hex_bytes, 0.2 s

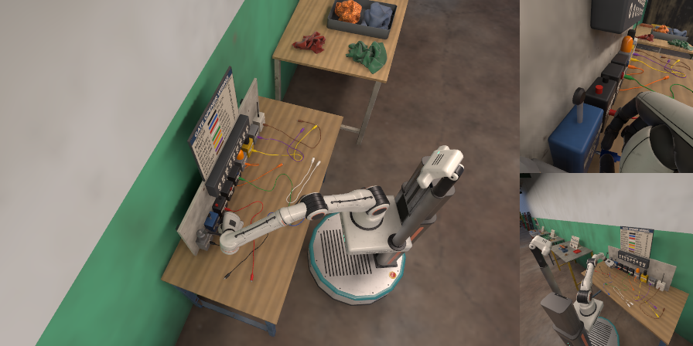R -300 1773 704, -42 90 15, 34 0 94, 0, tips 21 52 155, 29 79 159, 9 64 89, -14 61 79, -31 59 72. Base. Camera 1819, -5 87 50, 100 5 0

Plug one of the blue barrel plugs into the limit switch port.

7687FB7CB81E80B819FFF7F77958357ED85B83C8008008007F580F7F2800800800800800800
